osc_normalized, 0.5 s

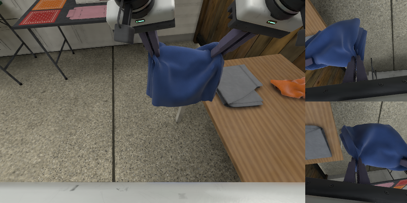R 492 -195 1116, 43 18 -88, -1 98 20, 6. L 497 -6 1115, 42 -20 -88, 7 98 -19, 4. Base. Head 0 55. Camera 143 0 1352, 58 0 -81, 0 -100 0

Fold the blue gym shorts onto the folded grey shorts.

[0.002, -0.003, -0.003, 0.000, 0.000, 0.000, 0.93, 0.001, -0.006, 0.003, 0.000, 0.000, 0.000, 0.97, 0.000, 0.000, 0.180, 0.000, 0.000]
